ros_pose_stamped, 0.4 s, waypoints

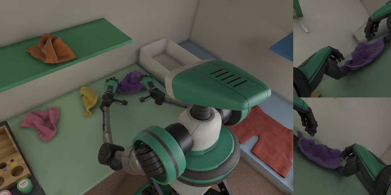R 604 -209 34, 68 -16 -71, 69 -18 70, 36, tips 15 21 124, 21 73 125, 4 73 125, -13 71 122, -28 74 109. L 676 -59 36, 49 -51 -71, -51 49 -71, 36, tips 15 -22 124, 21 -73 125, 4 -73 125, -13 -72 122, -28 -73 109. Base. Camera -160 515 1015, 48 -50 -72, -65 -76 9
right_pose: {position: {x: 0.6040, y: -0.2093, z: 0.0344}, orientation: {x: 0.732, y: 0.566, z: 0.238, w: 0.296}}
right_gripper: {position: 0.0365}
right_thumb: {thumb_x: 0.0152, thumb_y: 0.0215, thumb_z: 0.1244}
right_index: {index_x: 0.0208, index_y: 0.0726, index_z: 0.1254}
right_middle: {middle_x: 0.0044, middle_y: 0.0733, middle_z: 0.1253}
right_ring: {ring_x: -0.0127, ring_y: 0.0714, ring_z: 0.1219}
right_little: {little_x: -0.0280, little_y: 0.0735, little_z: 0.1094}
left_pose: {position: {x: 0.6756, y: -0.0589, z: 0.0363}, orientation: {x: -0.355, y: 0.853, z: -0.357, w: 0.138}}
left_gripper: {position: 0.0365}
left_thumb: {thumb_x: 0.0149, thumb_y: -0.0216, thumb_z: 0.1242}
left_index: {index_x: 0.0210, index_y: -0.0731, index_z: 0.1250}
left_middle: {middle_x: 0.0039, middle_y: -0.0731, middle_z: 0.1250}
left_ring: {ring_x: -0.0127, ring_y: -0.0715, ring_z: 0.1219}
left_little: {little_x: -0.0278, little_y: -0.0733, little_z: 0.1089}
base: {forward: 0.0000, left: 0.0000, turn_left: 0.000}

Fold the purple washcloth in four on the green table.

right_pose: {position: {x: 0.6014, y: -0.2085, z: 0.0320}, orientation: {x: 0.730, y: 0.567, z: 0.236, w: 0.299}}
right_gripper: {position: 0.0274}
right_thumb: {thumb_x: 0.0152, thumb_y: 0.0259, thumb_z: 0.1244}
right_index: {index_x: 0.0208, index_y: 0.0683, index_z: 0.1254}
right_middle: {middle_x: 0.0044, middle_y: 0.0690, middle_z: 0.1253}
right_ring: {ring_x: -0.0127, ring_y: 0.0673, ring_z: 0.1219}
right_little: {little_x: -0.0270, little_y: 0.0695, little_z: 0.1094}
left_pose: {position: {x: 0.6740, y: -0.0574, z: 0.0337}, orientation: {x: -0.355, y: 0.853, z: -0.357, w: 0.137}}
left_gripper: {position: 0.0308}
left_thumb: {thumb_x: 0.0153, thumb_y: -0.0252, thumb_z: 0.1237}
left_index: {index_x: 0.0210, index_y: -0.0692, index_z: 0.1249}
left_middle: {middle_x: 0.0039, middle_y: -0.0690, middle_z: 0.1250}
left_ring: {ring_x: -0.0127, ring_y: -0.0670, ring_z: 0.1219}
left_little: {little_x: -0.0278, little_y: -0.0692, little_z: 0.1089}
base: {forward: -0.0001, left: 0.0000, turn_left: 0.000}
